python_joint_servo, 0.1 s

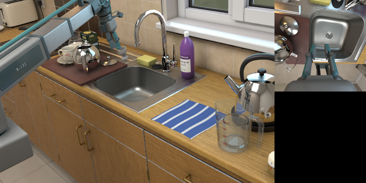R joints -21 98 147 147 -8 -90 11, 786 250 1062, 18 -8 -98, 16 -98 11, 26. Torso joints 688. Camera -141 -1079 1615, 55 71 -45, 75 -65 -10
arm.servo_j([-0.368, 1.714, 0.147, 0.147, -0.137, -1.577, 0.190])
arm.gripper.move(0.026)
torso.move(0.688)

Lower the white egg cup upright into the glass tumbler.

arm.servo_j([-0.419, 1.696, 0.175, 0.175, -0.151, -1.565, 0.358])
